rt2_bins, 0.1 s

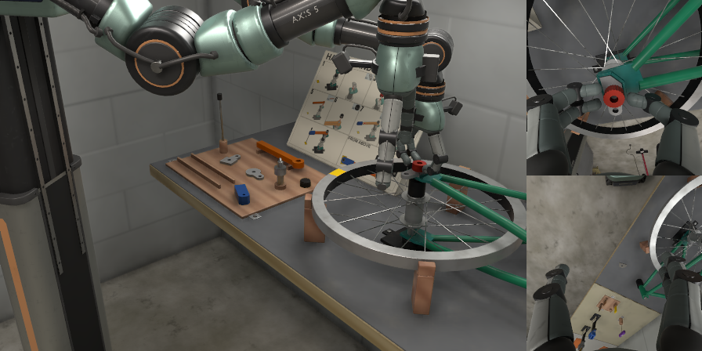R 619 -137 1159, 0 0 -100, 0 100 0, 126, tips 0 -75 146, 12 74 147, -12 74 147. L 643 216 980, -1 0 -100, 65 -76 0, 31, tips 0 25 130, 12 -23 131, -12 -24 131. Base. Camera 681 -831 1461, -29 85 -44, 95 32 -2

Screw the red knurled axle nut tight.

0 128 128 128 128 128 128 0 128 128 128 128 128 128 128 128 128 128 128 128 128 127 169 215 128 128 128 128 128 128 128 128 128 128 128 128
